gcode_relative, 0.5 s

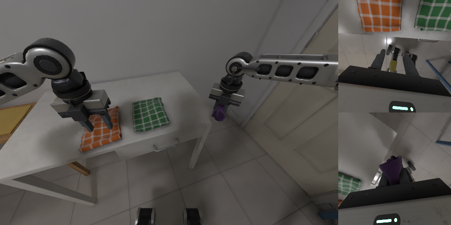R 475 -216 242, 0 0 -100, -47 -88 0, 21. L 348 223 303, 0 0 -100, 16 -99 0, 49. Base. Head 0 45. Camera 122 0 591, 71 0 -71, 0 -100 0

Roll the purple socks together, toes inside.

T1 G91 G1 X0.0 Y0.0 Z0.0 A0.0 B0.0 C0.0 S18.9
M100 (base) -18.4 -0.2 2.1
